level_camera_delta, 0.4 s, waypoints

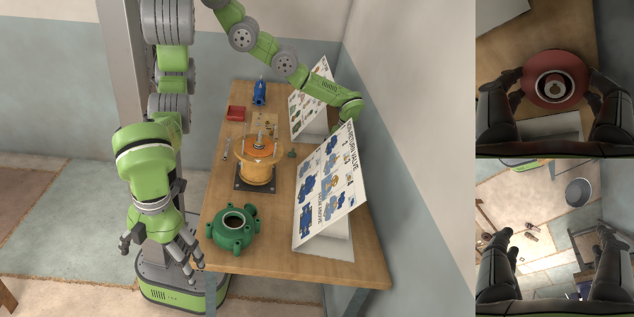R -120 532 360, 0 100 0, 92 0 -39, 126, tips 18 -74 147, 18 74 147, -18 74 147, -18 -74 147. L 463 815 1073, 0 100 0, 89 0 -45, 92, tips 20 56 147, 18 -53 147, -18 -54 147, -18 55 147. Base. Camera 836, 3 62 78, 100 -5 0

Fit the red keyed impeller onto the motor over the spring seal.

R499500500i500500500m500500500r500500500 L499362500499456499485t499469498i500548491m500550491r500450492 B500500500
